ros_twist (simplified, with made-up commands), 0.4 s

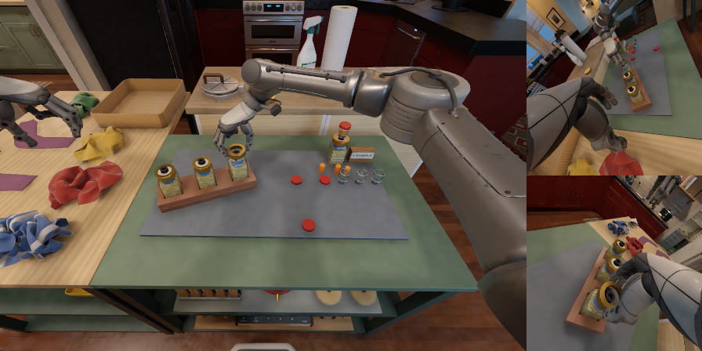R 672 88 164, 0 0 -100, -22 97 0, 51, tips 13 16 134, 26 83 135, 7 83 136, -11 46 60. L 545 481 305, 0 0 -100, -54 84 0, 67, tips 12 -9 134, 25 -93 136, 7 -93 135, -11 -43 71. Base. Head 0 46. Camera 137 3 601, 69 0 -72, 0 -100 0

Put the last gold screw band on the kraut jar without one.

right_twist: {linear: {x: 0.001, y: 0.000, z: -0.027}, angular: {x: 0.00, y: 0.00, z: 0.00}}
right_gripper: {position: 0.036}
right_thumb: {thumb_x: -0.003, thumb_y: 0.000, thumb_z: 0.000}
right_index: {index_x: 0.000, index_y: 0.000, index_z: 0.000}
right_middle: {middle_x: 0.000, middle_y: 0.000, middle_z: 0.000}
right_ring: {ring_x: 0.000, ring_y: 0.000, ring_z: 0.000}
left_twist: {linear: {x: 0.000, y: 0.000, z: 0.000}, angular: {x: 0.00, y: 0.00, z: 0.00}}
left_gripper: {position: 0.068}
left_thumb: {thumb_x: 0.000, thumb_y: 0.000, thumb_z: 0.000}
left_index: {index_x: 0.000, index_y: 0.000, index_z: 0.000}
left_middle: {middle_x: 0.000, middle_y: 0.000, middle_z: 0.000}
left_ring: {ring_x: 0.000, ring_y: 0.000, ring_z: 0.000}
cmd_vel: {linear: {x: 0.000, y: 0.000}, angular: {z: 0.000}}
head: {pan: 0.00, tilt: 0.00}
